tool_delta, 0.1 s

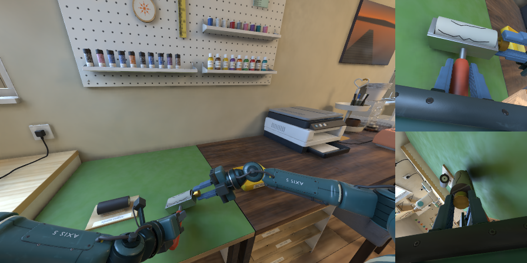R 4 388 372, -87 49 5, 45 84 -31, 25. L -64 428 309, 37 52 77, 86 -50 -7, 27. Base. Camera 1234, 0 36 93, 100 0 0

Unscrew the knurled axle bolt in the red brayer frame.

R500500499499500443475 L500500499500500500473 B500500500
